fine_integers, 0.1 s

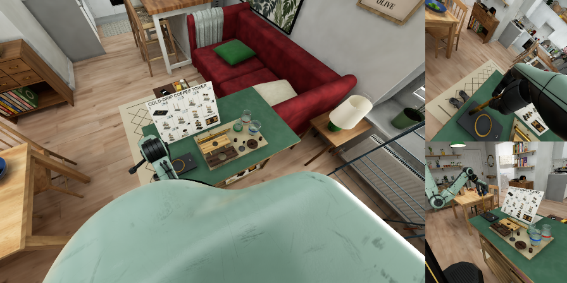R 521 -13 241, 0 0 -100, 100 0 0, 0, tips 20 42 149, 22 69 151, 8 53 87, -13 49 79. Camera 83 -40 953, 40 -30 -86, -60 -80 0
52132,-1336,24095,-22163,-22244,-84,0,1987,4237,14904,2191,6949,15070,809,5302,8731,-1332,4884,7857

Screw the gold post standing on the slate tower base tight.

52128,-1392,24008,-22193,-22249,1,705,2087,3637,14904,2091,7449,15070,807,5326,8833,-1331,4884,7868
